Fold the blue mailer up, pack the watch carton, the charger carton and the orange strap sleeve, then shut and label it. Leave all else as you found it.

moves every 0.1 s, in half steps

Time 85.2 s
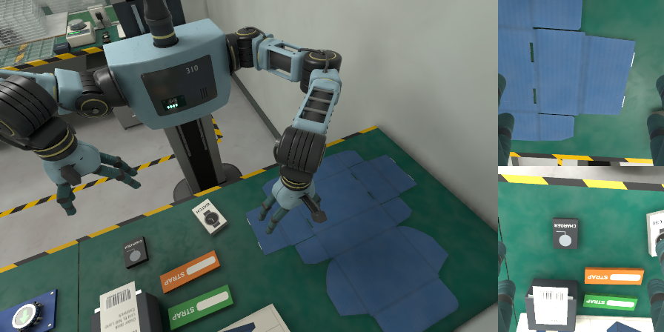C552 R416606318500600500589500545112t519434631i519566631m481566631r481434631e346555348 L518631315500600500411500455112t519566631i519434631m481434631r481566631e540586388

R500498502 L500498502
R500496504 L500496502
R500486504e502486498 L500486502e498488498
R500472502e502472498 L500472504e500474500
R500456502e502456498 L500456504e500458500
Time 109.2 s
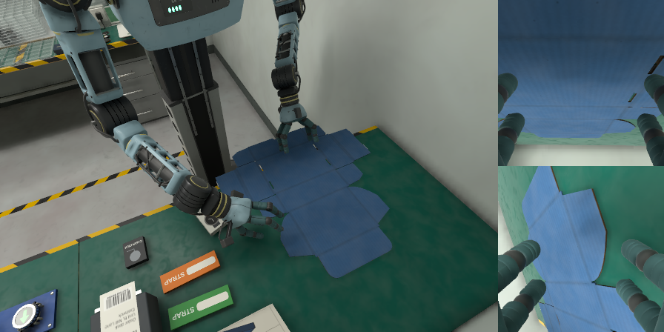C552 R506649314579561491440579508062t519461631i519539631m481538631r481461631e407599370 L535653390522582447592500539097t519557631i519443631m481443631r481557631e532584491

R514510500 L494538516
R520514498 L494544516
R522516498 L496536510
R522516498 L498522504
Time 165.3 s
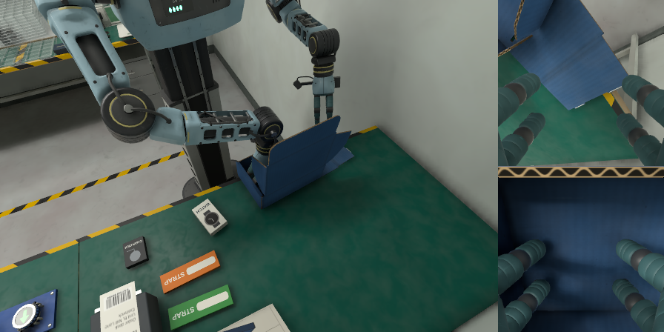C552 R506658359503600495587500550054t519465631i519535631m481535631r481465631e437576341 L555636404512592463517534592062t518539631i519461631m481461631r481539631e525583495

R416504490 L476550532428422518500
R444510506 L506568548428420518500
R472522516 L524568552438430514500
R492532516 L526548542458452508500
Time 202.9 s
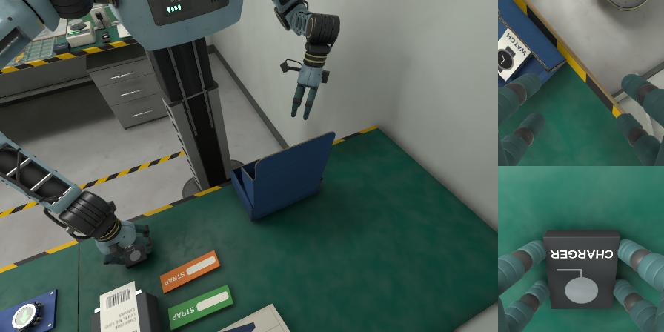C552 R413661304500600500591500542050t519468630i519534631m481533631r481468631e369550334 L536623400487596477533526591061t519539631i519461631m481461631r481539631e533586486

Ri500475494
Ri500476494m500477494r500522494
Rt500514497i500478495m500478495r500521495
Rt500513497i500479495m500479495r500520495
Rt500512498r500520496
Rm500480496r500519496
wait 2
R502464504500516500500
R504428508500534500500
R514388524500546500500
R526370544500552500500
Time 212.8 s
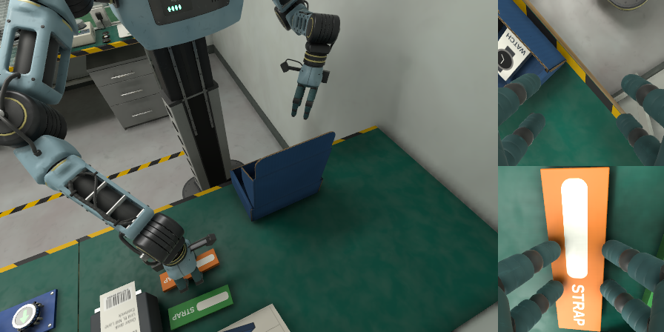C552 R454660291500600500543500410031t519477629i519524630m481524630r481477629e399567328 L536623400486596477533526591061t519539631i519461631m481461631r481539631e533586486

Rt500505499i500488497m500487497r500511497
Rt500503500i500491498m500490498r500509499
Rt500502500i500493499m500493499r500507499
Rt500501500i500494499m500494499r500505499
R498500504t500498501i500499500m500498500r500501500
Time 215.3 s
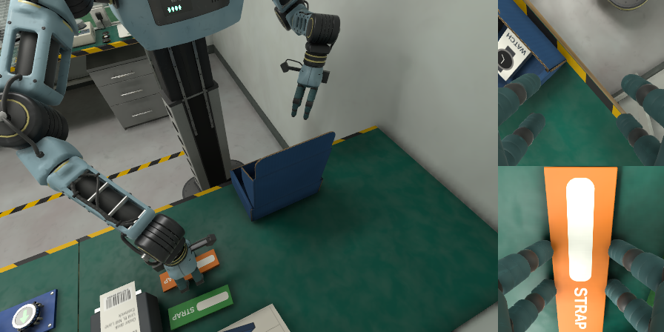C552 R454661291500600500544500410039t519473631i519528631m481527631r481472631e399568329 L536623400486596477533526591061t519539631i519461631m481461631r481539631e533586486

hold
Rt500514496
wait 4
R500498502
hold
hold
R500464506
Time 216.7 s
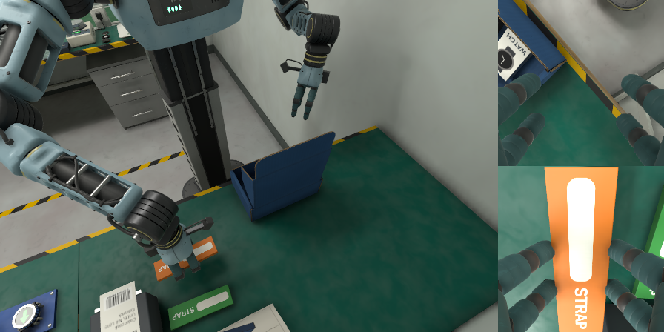C552 R454644296500600499544499410039t519473630i519528631m481527631r481473631e391562327 L536623400486596477533526591061t519539631i519461631m481461631r481539631e533586486

R512388614e448456498
R516422640
R518450656
R522474666
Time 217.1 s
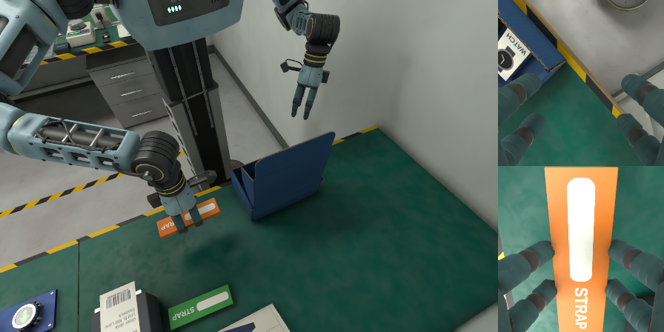C552 R457631318500600499543499410039t519473630i519528631m481527631r481473631e384556327 L536623400486596477533526591061t519539631i519461631m481461631r481539631e533586486

R529488670
R542494668504502500500
R558498662
R580498650e602558500
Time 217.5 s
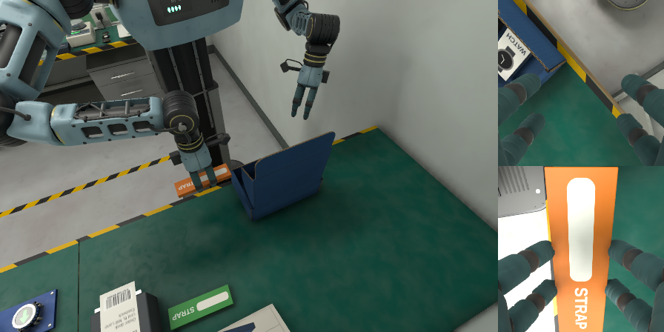C552 R464631344500600500542500409039t519473630i519528631m481527631r481473631e389562328 L536623400487596477533526591061t519539631i519461631m481461631r481539631e533586486

R600498634e628558506
R622498614e648554514
R638498592500502500500e658544526
R650498568
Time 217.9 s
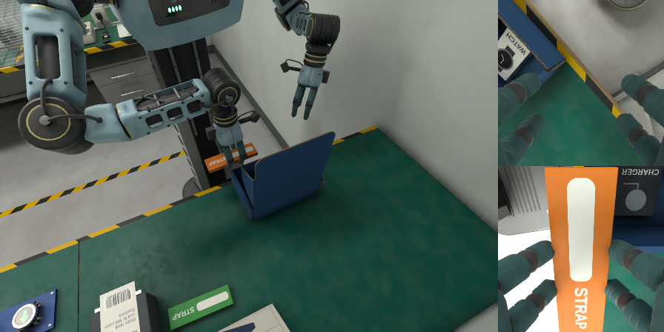C552 R484631362499600500542500409039t519473630i519528631m481527631r481473631e411571330 L536623400487597478533526591061t519539631i519461631m481461631r481539631e533586486

R654498540
R638508488
R614526442
R578570426
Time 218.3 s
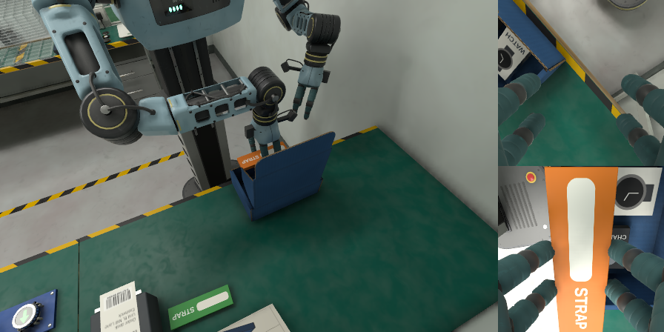C552 R506633360498600500541501409039t519473630i519528631m481527631r481473631e433573336 L537624400486596477533526591061t519539631i519461631m481461631r481539631e533586486

R544608434
R520624456e518524532
R506614476t500510498i500482495m500482495r500518495e512524530
R498576488t500503500i500494499m500494499r500506499
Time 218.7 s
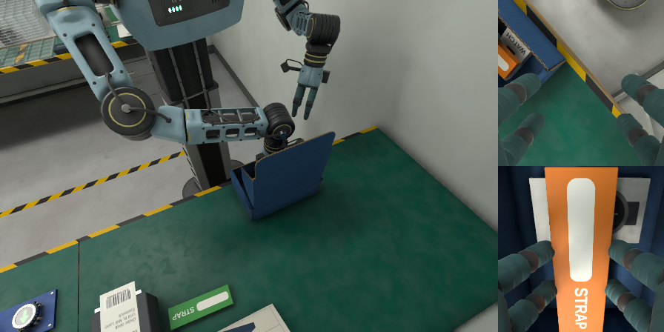C552 R511652354498600500541501409039t519473630i519528631m481527631r481472631e438576342 L536624400486596477533526591061t519539631i519461631m481461631r481539631e533586486

R496540494t500499500i500501500m500501500r500499500
Rt500497500i500503500m500503500r500497500
Rt500495500i500505500m500505500r500495500
Rt500494500i500506500m500506500r500494500
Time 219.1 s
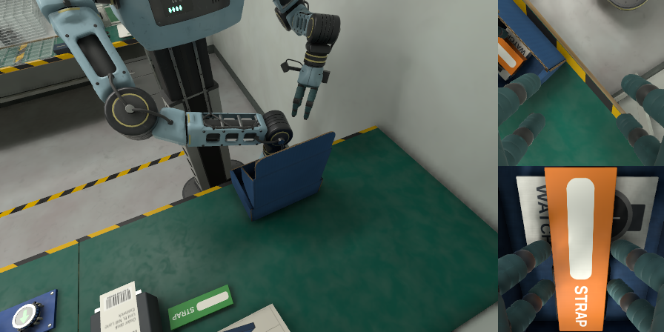C552 R511655353499600500541500409047t519469631i519531631m481531631r481469631e439577343 L536624400486596477533526591061t519539631i519461631m481461631r481539631e533586486

hold
Rt500498500i500502500m500503500r500497500
Rm500501500r500499500
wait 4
R496500500
hold
hold
hold
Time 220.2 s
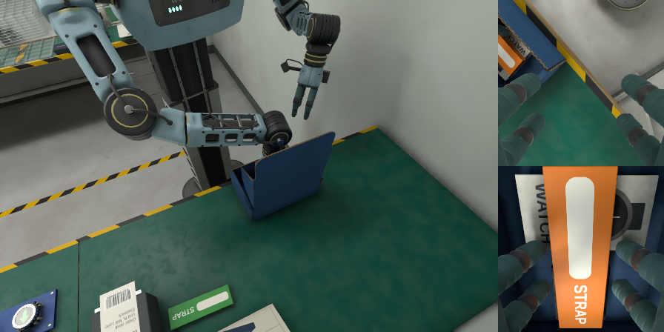C552 R510655353500600500541500409053t519466631i519535631m481535631r481465631e438577343 L537624400486596477533526591061t519539631i519461631m481461631r481539631e533586486

hold
Le536476506
Le572448512
L498498500e600422512
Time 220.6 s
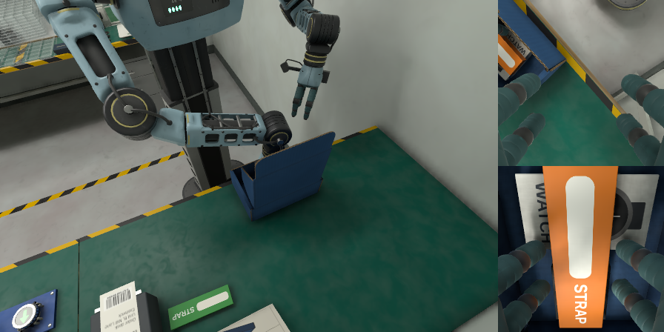C552 R510655353500600500541500409053t519466631i519535631m481535631r481465631e438577343 L536624400487597477533526591061t519539631i519461631m481461631r481539631e537584487

Le606408506
Le604400498
L496498502e596396488
Le584400482
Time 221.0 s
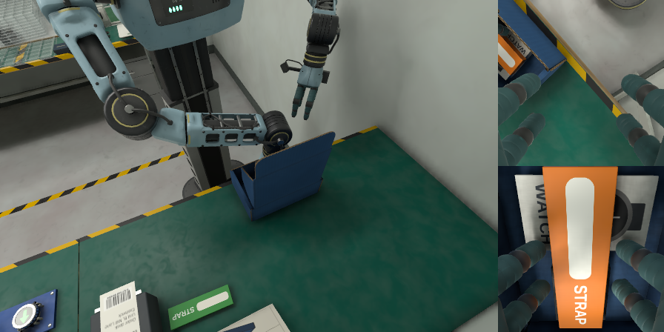C552 R510655353499600500541500409053t519466631i519535631m481535631r481465631e438577343 L536623399487597477533526591061t519539631i519461631m481461631r481539631e554569487

Le570406478
Le552424480
hold
hold
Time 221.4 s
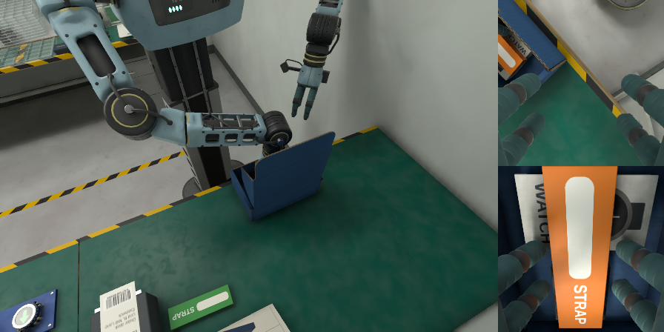C552 R510655353499600500541500409053t519466631i519535631m481535631r481465631e438577343 L536623399487597477533526591061t519539631i519461631m481461631r481539631e563556484

hold
L498500502
hold
hold
hold
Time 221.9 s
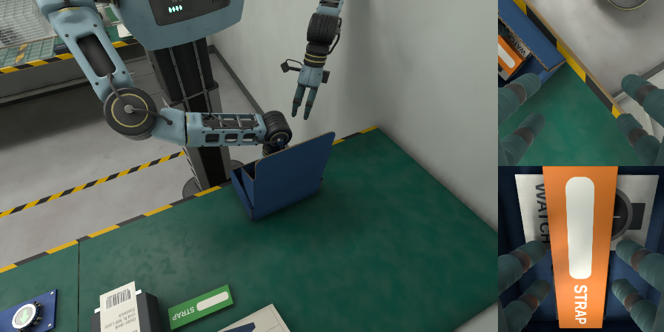C552 R510655353500600500541500409053t519466631i519535631m481535631r481465631e438577343 L536624400486596477533526591061t519539631i519461631m481461631r481539631e564555484

Le488520506
Le472544512
Le456564518
Le444574518
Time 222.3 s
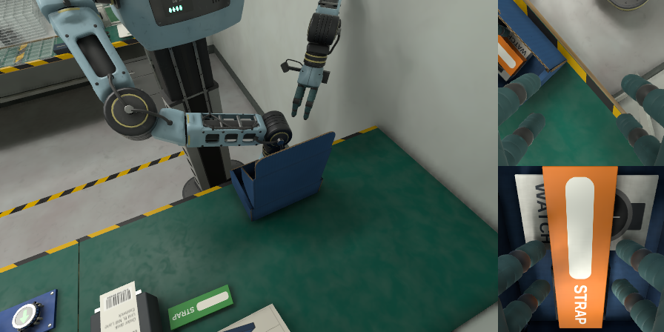C552 R510655353500600500541500409053t519466631i519535631m481535631r481465631e438577343 L536623400486596477533526591061t519539631i519461631m481461631r481539631e561560486

Le446568514
hold
hold
hold
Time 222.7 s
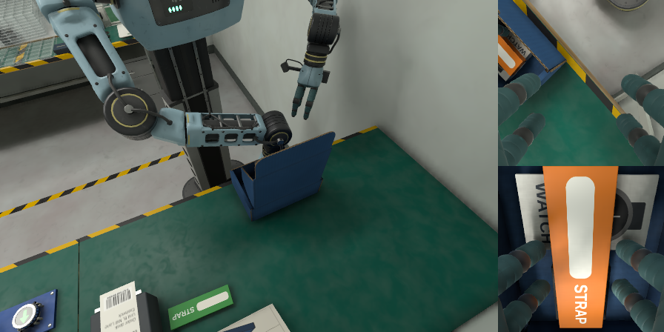C552 R510655353500600500541500409053t519466631i519535631m481535631r481465631e438577343 L536624400486596477533526591061t519539631i519461631m481461631r481539631e554568488

hold
R498496500t500501500i500499500m500499500r500501500
R498480500t500502500i500496500m500496500r500504500
R496458502500496498500t500508499i500488498m500488498r500512498
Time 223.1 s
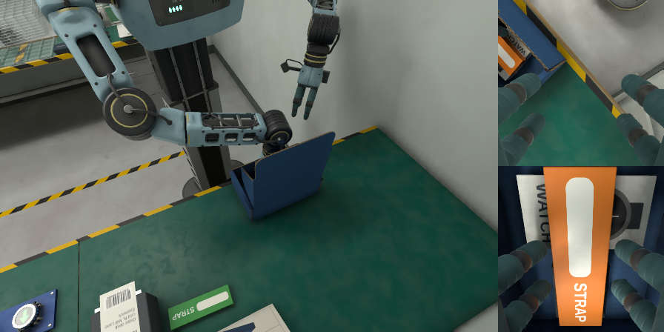C552 R510654353500600500541500409050t519467631i519533631m481533631r481467631e438577343 L536624400486596477533526591061t519539631i519461631m481461631r481539631e554568488

R494430504498474492500t500502501i500496500m500496500r500504500
R492408510494448484500t500509499i500487498m500487498r500513498 L492494494t500495500i500505500m500505500r500495500
R484396522492422478500t500499501i500503501m500503501r500497501 L470472462
R476398536490406474500e450458446 L444446426t500495500i500505500m500505500r500495500
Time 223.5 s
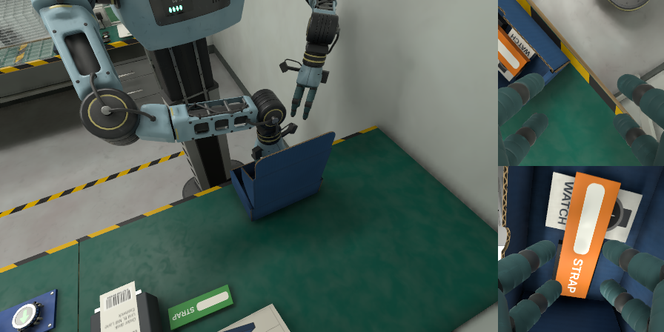C552 R510639355509600498565492425037t519472631i519525630m481525630r481475630e433573336 L534622397486596477533526591054t519535631i519465631m481465631r481535631e554570486

R462420558490398474500e446462454 L424424398496496498500t500495500i500505500m500505500r500495500
R448448572490394472500e438470462 L418414386490488498500t500497500i500505500m500504500r500495500
R424474564490394472500e416474464 L418406386480470498500t500490498i500516497m500516497r500484497
R402490544490394472500 L424398388470452496500t500496499i500506499m500506499r500494499
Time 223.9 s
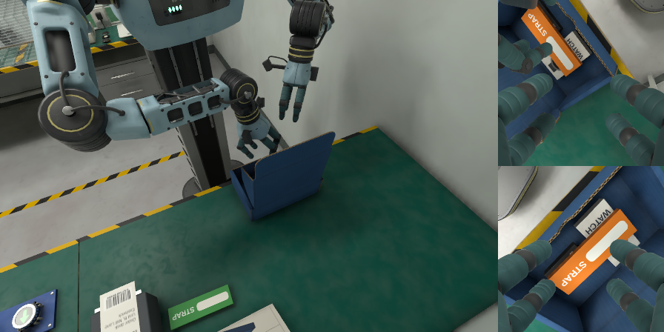C552 R501631364526597501593476474044t519470631i519530631m481530631r481470631e422568329 L522608379490595471524531592038t519528630i519474630m481473630r481526630e551584464

R388496512490394472500 L436386396468436492500t500500501i500499500m500499500r500501500
R382500486490396472500 L452378400468428488500t500504501e464514334
R384504466492412476500 L484382398452424488500e480494368
R390512456494434482500 L514396390432426488500e492486416
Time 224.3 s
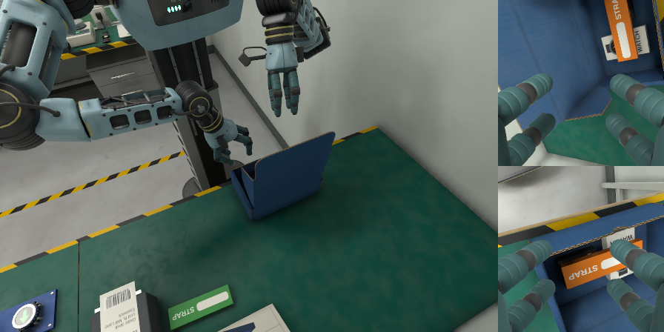C552 R483631362536592513588462527045t519470631i519530631m481530631r481470631e400560325 L516589361512587451491550586044t519530631i519470631m481470630r481530631e545589439

R406534456496460490500 L542424380426438490500e496490454
R424550462 L558450370434452492500e496492466
R450546474 L566476360456472496500
L568490360474486498500
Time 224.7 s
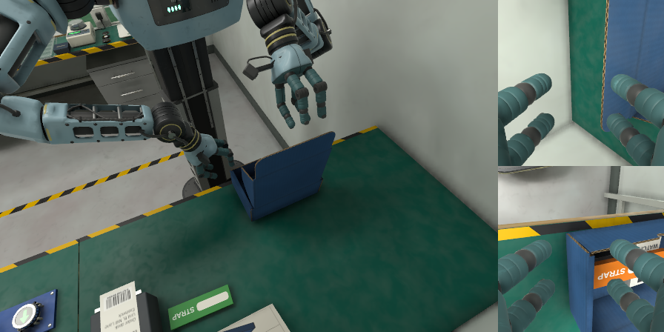C552 R472638356537591517583459538045t519470631i519530631m481530631r481470631e386555326 L525581339530567432474574561045t519531631i519470631m481469631r481530631e543587431

L550498398488496498500
L530500444
hold
hold
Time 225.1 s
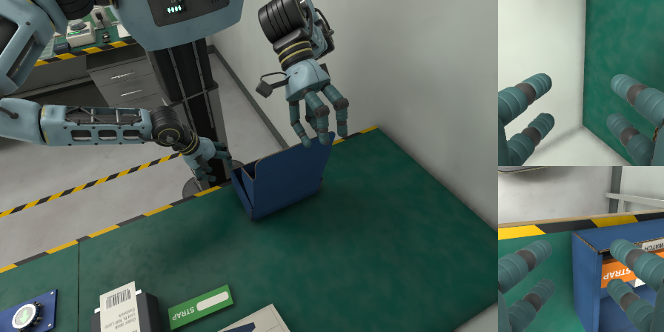C552 R471638356537591517583459538045t519470631i519530631m481530631r481470631e385555327 L530581328532564430473577559045t519531631i519470631m481469631r481530631e543584425

hold
L502502504
hold
hold
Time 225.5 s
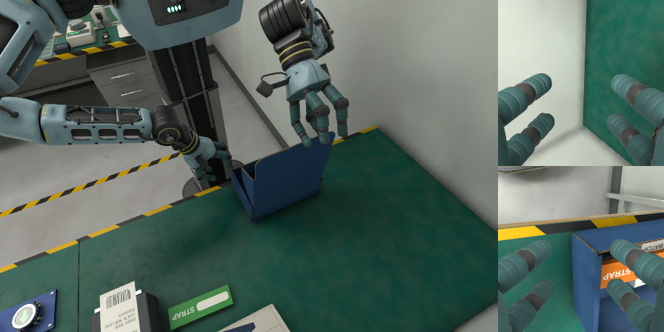C552 R471638356537591517583460538045t519470631i519530631m481530631r481470631e385555327 L530581328531564430474577559045t519531631i519470631m481469631r481530631e543585425

R502500502 L504502504
hold
hold
hold
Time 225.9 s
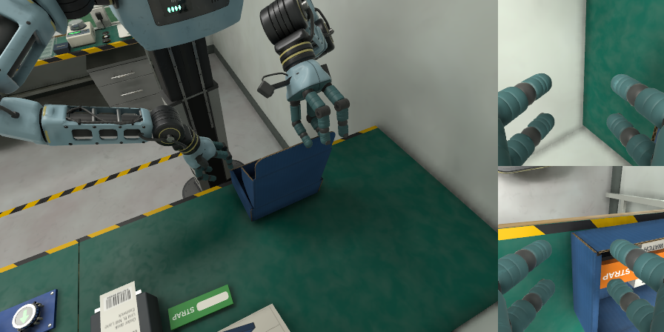C552 R471639356537591517583460538045t519470631i519530631m481530631r481470631e385555327 L531581328531564430474577558045t519531631i519470631m481469631r481530631e543585426

hold
R500520502
R500542502 L500502504
R500552502 L498524508
R500548502 L494544518498498500500
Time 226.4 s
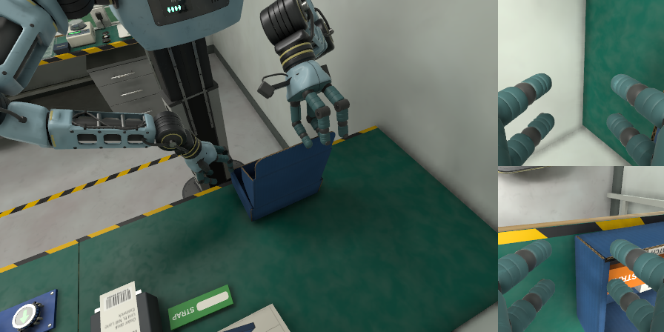C552 R471644356537591517583460538045t519470631i519530631m481530631r481470631e386558327 L531582329531564430474577559045t519531631i519470631m481469631r481530631e543585426

R498532502 L480546546486498494500
L468530576470500486500
L462512592452500478500e510526628
L464508588438500472500e508518638
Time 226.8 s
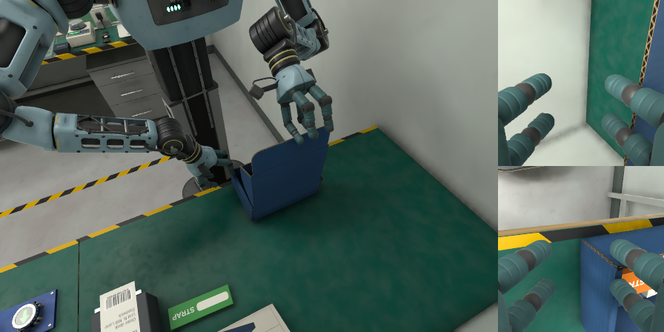C552 R471647356538591516583459538045t519470631i519530631m481533631r481470631e387559328 L527586338536552423478585547040t519525630i519470631m481469631r481525630e543589440

Rm500496500 L470516574436500472500t500507501r500507501e502510628
L474528562444502474500r500508501e496504610
Rm500495500 L476544548456502480500t500509502r500509502e492500584
Rm500495500 L482556536468502484500t500511502r500512502
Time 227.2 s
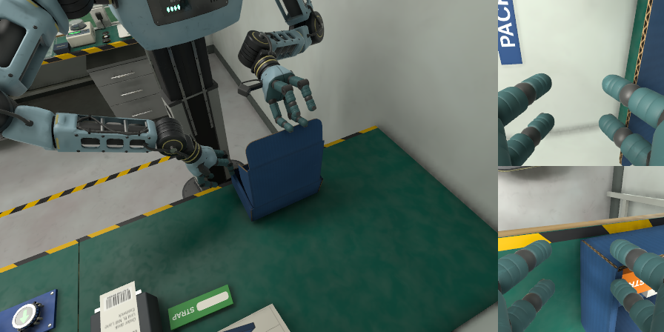C552 R471647356538591516583459538045t519470631i519530631m481533631r481470631e387559327 L522587349541520411491598518037t519523630i519470631m481469631r481522629e544591458

Rm500494500 L488568522480502490500t500514502r500515502
L494570510492502494500t500515502r500515502
Rm500494501 L498564500506500502500t500511501r500511501
L504556492522500510500t500509500i500498500m500498500r500510500
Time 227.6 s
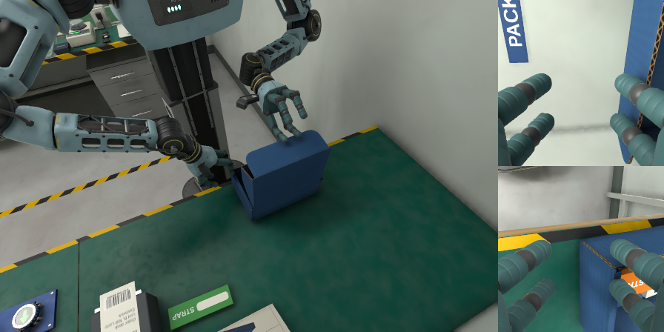C552 R471647356538591516583458538045t519470631i519530631m481532631r481470631e387559328 L521598352541512410495599511049t519535632i519470631m481469631r481535632e542591464

L512536480552498524500e502504460
Rm500493500 L518518470580498536500t500506499i500496500m500496500r500507499e508504418
Rm500493500 L518506462602500546500t500504499i500498500m500499500r500503499e504502372
L514506458610504550500t500495499i500506499m500506499r500492499e494494338
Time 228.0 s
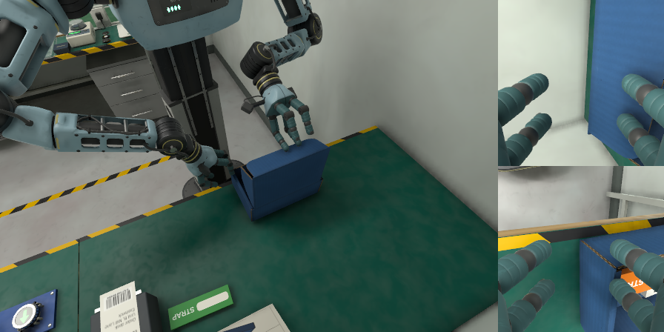C552 R471647356538591516583458538045t519470631i519530631m481532631r481470631e387559328 L524603348538550422478587544057t519539631i519467631m481467631r481540631e542591454

Rm500492500 L510510460614506552500t500488499i500516497m500516498r500481498
L508514464614506554500t500482497i500525493m500525494r500471494
Rm500492500 L506520472608504552500t500501501i500493501m500493501r500501501
L502522480598502548500t500505501i500489502m500489502r500507501e474438356
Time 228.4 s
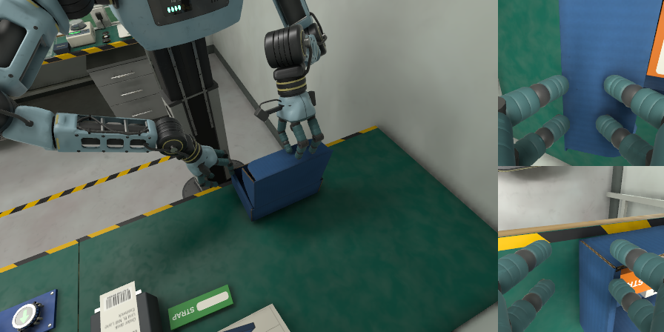C552 R471647356538591516582458538045t519470631i519530631m481532631r481470631e387559328 L525607342516593468461536585025t519524629i519483628m481483628r481519628e539588426

L496522494566502532500t500510503e490450410
Rm500491500 L492518508t500502502i500496501m500496501r500503501e504474464
R500506500500500504500 L490518522504500502500t500497500r500500501e510504514
Rm500491499 L488522534486500494500t500493499i500509499m500509499r500491500
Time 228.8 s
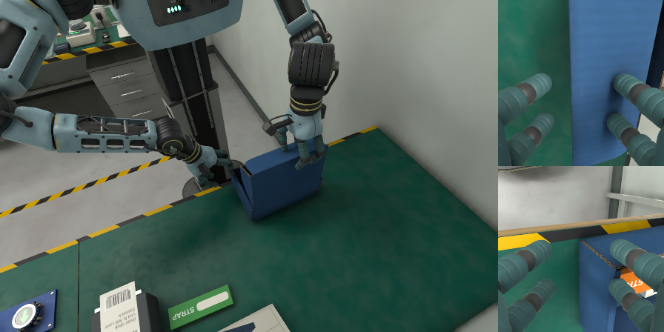C552 R471647356539591517582458538045t519470631i519530631m481532632r481470631e386559328 L524610343502600496459505591046t519533632i519470631m481470631r481530631e538582416

Rm500490499 L480532554470498488500t500485496i500522494m500522494r500478494
L472540572458498482500t500477492i500534486m500534486r500467487
L464552586450500478500t500479493i500530487m500530487r500471488
L462564588446500476500t500491498i500515495m500515495r500482494
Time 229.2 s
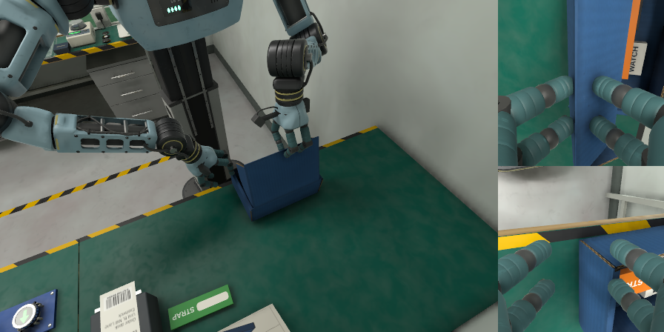C552 R471647356539591517582458538045t519470631i519530631m481531631r481470631e387559327 L520616352511597477460526588007t519514626i519490625m481490626r481513627e540589432

L464574584444500476500t500501502i500502501m500502501r500494499
L468580574444500476500t500505503i500494504m500495504r500499501
Rm500490499 L474580558448502478500t500506502i500490505m500491505r500501501
L480576544452504478500t500506502i500491504m500491504r500503502
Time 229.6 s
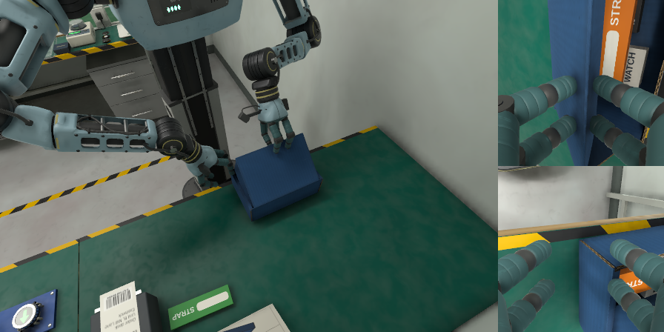C552 R471647356538591517582458538045t519470631i519530631m481531631r481470631e387559327 L515628364524583450464555575013t519517629i519488628m481488628r481515628e541592456

L482568534462504484500t500505501i500494502r500504501
R498504500t500498500i500502500m500493499r500498500 L484560530482504492500t500504501i500496501m500497501r500503501
R488486496 L486544530528500514500t500504501i500496501m500497501r500504501e502500494
R474464490t500498500i500502500 L486532530570500534500t500505501i500494501m500494500r500506501e502506444
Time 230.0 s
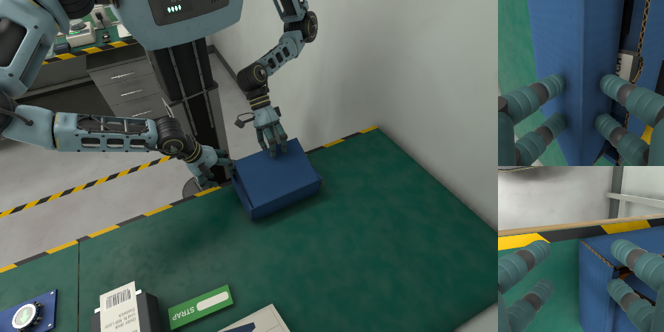C552 R471646356538591517583459538047t519469631i519531631m481530631r481469631e386559327 L513638369528576441468565569027t519523630i519480630m481480631r481521630e540592464

R450438478m500495500 L484524526584502540500t500505501i500492501m500492500r500507501e500508424
R434424470m500504501 L482524522574504536500m500493500
R442440478m500507501 L486528518548504524500i500495500m500495500
R464464490m500507500 L490532514t500501500i500497500m500497500
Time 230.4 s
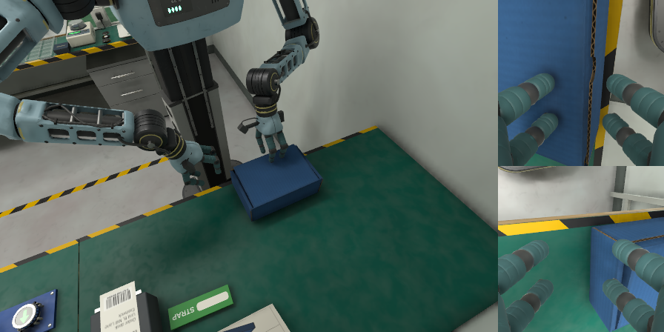C552 R463638352537591516583460538048t519468631i519532631m481526631r481468631e376550329 L511642372512596474460528587039t519527631i519472631m481472631r481527631e539593454

L496526508m500499500
L500510504t500503500i500498500m500498500r500503500
L504478504t500502500i500499500
Rm500501500 L508452504
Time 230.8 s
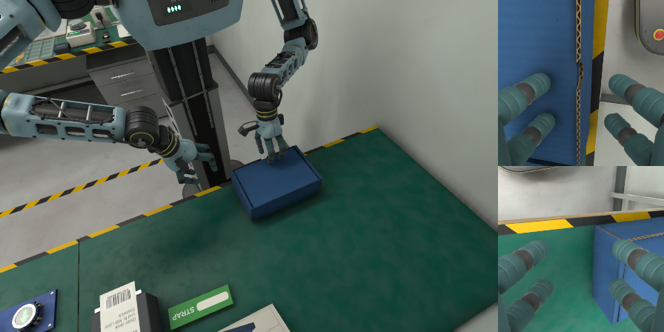C552 R460635351537591517583460538048t519468631i519532631m481532631r481468631e374549330 L510645374508598481460521589045t519529631i519469631m481470631r481529631e539593453

L506450504i500501500
L504468504m500501500
hold
hold
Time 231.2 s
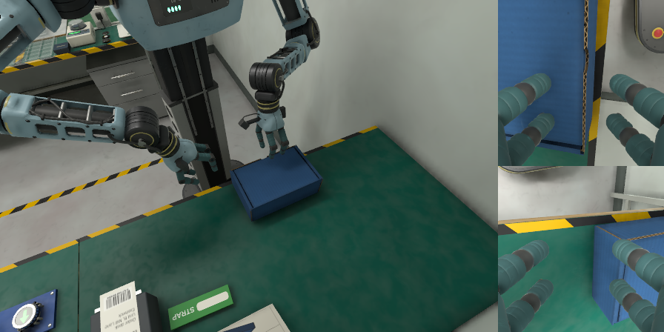C552 R460635351537591517583460538048t519468631i519532631m481532631r481468631e374549330 L511639374508598481460521589044t519530631i519469631m481470631r481530631e540593453

hold
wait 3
L498498502
L498496502
hold
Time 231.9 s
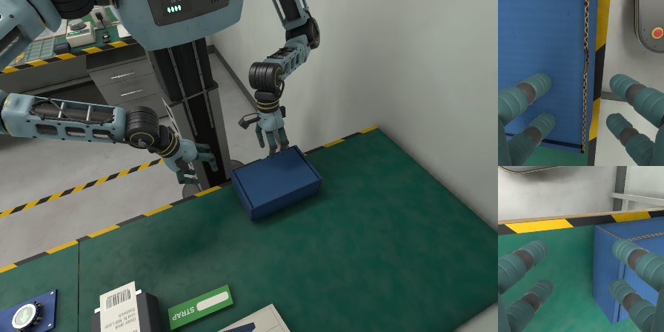C552 R460635351537591517583460538048t519468631i519532631m481532631r481468631e374549330 L511638374509598481460521589044t519530631i519469631m481470631r481530631e540593453

hold
hold
R474502476488532500500t500506500i500494500m500494500r500506500 L546490482508500504500t500494500i500506500m500506500r500494500
R452504448476566500500t500512500i500488500m500488500r500512500 L592480464518500508500t500488500i500512500m500512500r500488500
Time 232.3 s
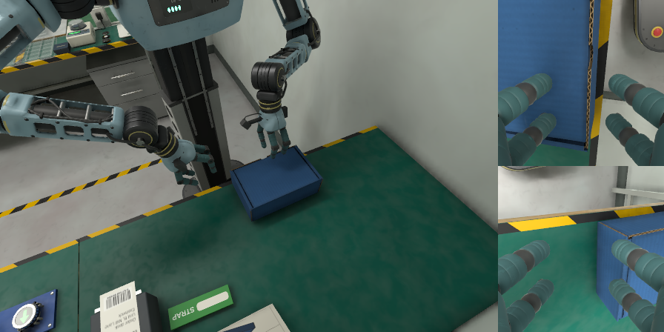C552 R459635349538592511586461533044t519470631i519530631m481531631r481470631e373549331 L514638372508598483460519590040t519527631i519471631m481472631r481528631e540593452

R434506426468592500500t500512500i500488500r500512500 L630472448524500510500t500488500i500512500
R428506418464602498500t500511500i500488500m500488500r500512500 L642468442526500512500t500498499i500504499m500503499r500497499
R428506416460604498500t500506500i500494500m500495500r500505500 L646466442522500510500t500491496i500515495m500514495r500485495
R428506414460606498500i500496500m500495500r500504500 L638468446516500508500t500497499i500504499m500503499r500496499
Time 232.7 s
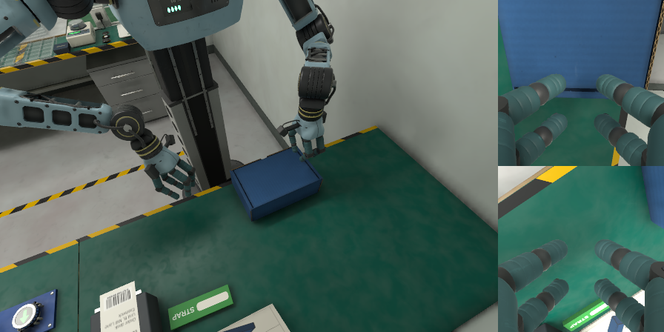C552 R447637335533591473592463490019t519483631i519518631m481519631r481482631e365548337 L537633363502600497459503591017t519517629i519484629m481484629r481516629e547588442

R430506414458606498500t500503499i500495499m500496499r500505499e514528498 L600476462t500488497i500516495m500516495r500484495
R430506412458606498500t500501500i500499500m500498500r500502500 L554484480504500502500t500485494i500522490m500522490r500478490
R432506414458606498500 Lt500500501i500502501m500501501r500499501
R430506412458604496500 Lt500508504i500490505m500491505r500510505
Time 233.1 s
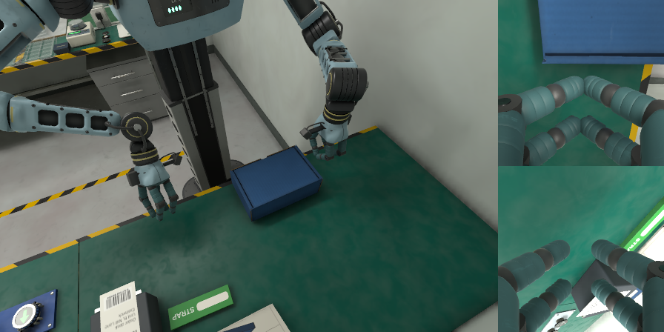C552 R435638319508581442573456448016t519484631i519516631m481517631r481484631e367552336 L547631360500600500459500591000t519509628i519494627m481492627r481507627e550584436

R428508412460588486500 L500500502i500488505m500490505
R426508412460564470500 Lt500505502
R422510410456530446500
R418510410450498428500
